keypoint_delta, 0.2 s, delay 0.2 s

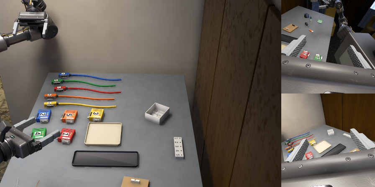R -298 721 859, 62 7 78, 78 -8 -62, 110. L -464 648 1383, 5 29 -96, -100 -4 -7, 110. Base. Camera 1064, 0 57 82, 100 -1 0

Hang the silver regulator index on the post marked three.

R499500499 B548498450
